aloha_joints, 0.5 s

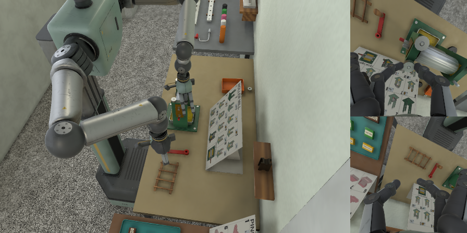R joints 108 73 -120 125 -77 -3 22, 391 -369 327, 0 0 -100, -46 89 0, 36, tips 0 -28 145, 23 102 129, 0 26 147, -23 102 129. L joints 91 12 -113 105 -68 -5 113, 425 18 252, 1 1 -100, -35 94 0, 21, tips 0 20 145, 23 -101 130, 0 -18 146, -23 -99 133. Torso joints 923. Base. Camera 570 -893 1277, -13 61 -78, 99 16 -5
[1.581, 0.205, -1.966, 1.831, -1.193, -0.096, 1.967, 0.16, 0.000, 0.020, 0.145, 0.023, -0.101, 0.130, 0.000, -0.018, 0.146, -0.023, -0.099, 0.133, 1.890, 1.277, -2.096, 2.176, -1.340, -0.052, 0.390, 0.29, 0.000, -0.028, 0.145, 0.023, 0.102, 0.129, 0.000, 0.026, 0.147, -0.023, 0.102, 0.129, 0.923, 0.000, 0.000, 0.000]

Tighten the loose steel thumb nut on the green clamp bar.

[1.690, 0.154, -2.106, 1.849, -1.045, -0.028, 0.919, 0.04, 0.000, -0.006, 0.132, 0.023, -0.089, 0.139, 0.000, 0.021, 0.123, -0.023, -0.090, 0.140, 1.887, 1.277, -2.098, 2.173, -1.336, -0.054, 0.387, 0.29, 0.000, -0.028, 0.144, 0.023, 0.102, 0.129, 0.000, 0.026, 0.146, -0.023, 0.102, 0.130, 0.924, 0.000, 0.000, 0.000]
